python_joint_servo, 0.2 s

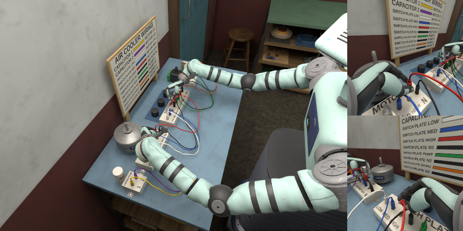R joints 60 24 -4 57 93 -80 26, 681 -123 854, -19 69 -69, 96 28 1, 0, tips 2 39 101, 19 41 105, 5 38 53. L joints 63 28 -21 58 99 -67 28, 682 83 854, -19 -69 -69, -96 28 -2, 0, tips 13 -30 105, 15 -49 106, 5 -38 52. Torso joints 179. Base. Camera 387 583 1581, 26 -63 -74, -93 -36 -2
right.servo_j([1.049, 0.416, -0.071, 0.990, 1.625, -1.398, 0.460])
right.gripper.move(0.000)
right.move_thumb(0.002, 0.039, 0.101)
right.move_index(0.019, 0.041, 0.105)
right.move_middle(0.005, 0.038, 0.053)
left.servo_j([1.095, 0.488, -0.363, 1.007, 1.725, -1.176, 0.484])
left.gripper.move(0.000)
left.move_thumb(0.013, -0.030, 0.105)
left.move_index(0.015, -0.049, 0.106)
left.move_middle(0.005, -0.038, 0.052)
torso.move(0.179)
base.move(0.000, 0.000, 0.000)

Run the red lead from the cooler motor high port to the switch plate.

right.servo_j([1.051, 0.413, -0.073, 0.971, 1.623, -1.396, 0.457])
right.move_thumb(0.014, 0.043, 0.101)
right.move_index(0.016, 0.032, 0.101)
left.servo_j([1.103, 0.481, -0.366, 0.981, 1.728, -1.181, 0.485])
left.move_thumb(0.014, -0.042, 0.101)
left.move_index(0.016, -0.035, 0.101)
